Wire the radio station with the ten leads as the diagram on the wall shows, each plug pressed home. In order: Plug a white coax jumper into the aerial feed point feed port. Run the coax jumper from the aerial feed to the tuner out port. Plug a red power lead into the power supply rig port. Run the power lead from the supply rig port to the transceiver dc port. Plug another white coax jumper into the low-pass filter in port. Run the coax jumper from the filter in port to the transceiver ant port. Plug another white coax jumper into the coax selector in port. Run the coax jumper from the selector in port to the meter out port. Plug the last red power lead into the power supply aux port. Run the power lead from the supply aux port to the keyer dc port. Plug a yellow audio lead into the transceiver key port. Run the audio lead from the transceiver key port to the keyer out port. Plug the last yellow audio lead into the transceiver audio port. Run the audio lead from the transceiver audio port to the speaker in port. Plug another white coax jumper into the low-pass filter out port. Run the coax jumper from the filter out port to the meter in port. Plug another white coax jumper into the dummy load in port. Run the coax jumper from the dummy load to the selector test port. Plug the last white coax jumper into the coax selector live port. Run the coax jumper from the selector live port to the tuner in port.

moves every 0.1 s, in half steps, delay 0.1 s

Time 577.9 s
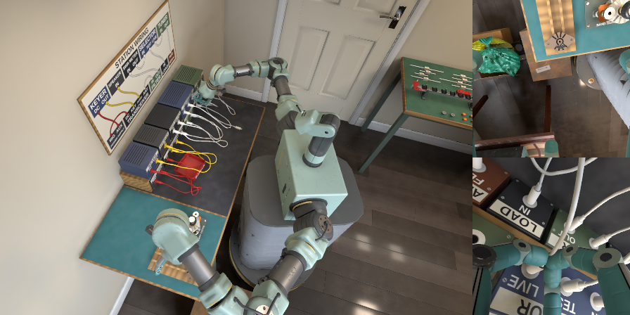C556 R470768519453587515476504403001t500487633i502502633m493506632e567719526 L472720307500600500497500600142t500582647i571459647m429459647e521684261

Rt500492500i515508500m489505500
R507492496t500493500i516508500
R512486496
R519478493498500496500t500499500i504502500
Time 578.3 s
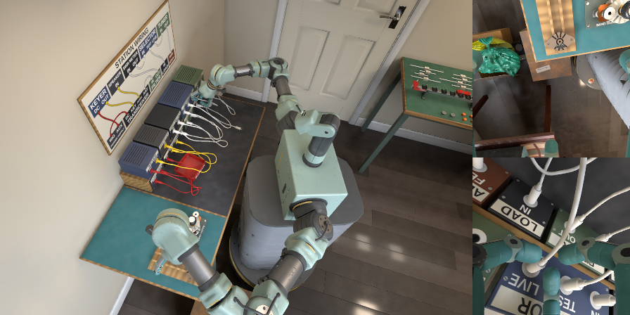C556 R471767519453587515476504403024t500480632i518510632m483510633e567719526 L472720307500600500497500600142t500582647i571459647m429459647e521684261

R532468488496500488500
R547462483494496479500i499499500
R564464476495486469500
R573476472502468463500
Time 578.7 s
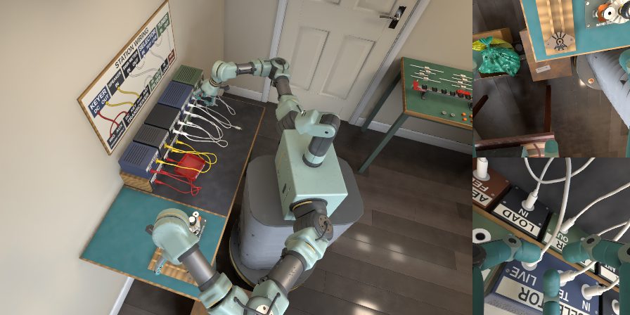C556 R478762517462592512478504402024t500480633i518510632m483510633e568719526 L472720307500600500497500600142t500582647i571459647m429459647e521684261

R572492470510444466500
R568506470516422470500
R565516469519408475500
R563518470518402478500
